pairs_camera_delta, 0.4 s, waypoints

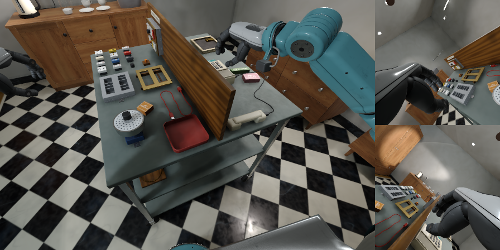R 111 -201 494, -29 24 93, -50 -87 7, 28, tips 15 25 125, 24 68 125, 6 69 125. L -374 -102 410, 4 18 98, -8 98 -18, 29, tips 15 -25 124, 24 -69 125, 6 -69 125. Base. Camera 554, 0 -64 -76

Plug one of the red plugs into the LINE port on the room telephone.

R: position x=+0 y=+0 z=+0 rotation rx=+0.1 ry=+0.1 rz=+0.0 grip=-1 thumb thumb_x=+0 thumb_y=+0 thumb_z=+0 index index_x=+0 index_y=+0 index_z=+0 middle middle_x=+0 middle_y=+0 middle_z=+0 | L: position x=+0 y=+0 z=+0 grip=+1 thumb thumb_x=+0 thumb_y=+0 thumb_z=+0 index index_x=+0 index_y=-1 index_z=+0 middle middle_x=+0 middle_y=+1 middle_z=+0 | base forward=+9 left=+80 turn_left=-3.4
